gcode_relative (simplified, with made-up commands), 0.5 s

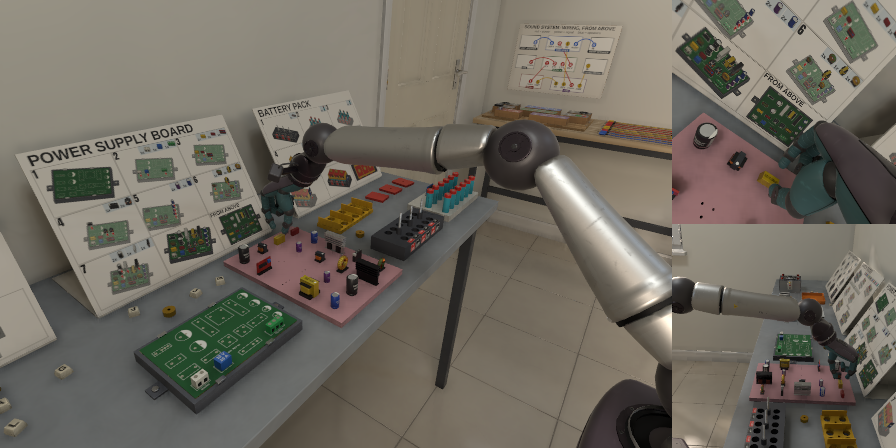R 805 -18 835, 0 0 -100, 100 7 0, 11, tips 15 29 124, 15 65 125, 6 44 74, -10 40 66, -21 39 60. Base. Camera 182 515 1251, 58 -68 -45, -76 -65 2

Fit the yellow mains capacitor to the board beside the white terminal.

G91 G1 X-0.6 Y0.6 Z-22.4 A0.0 B0.1 C-0.5 S10.9
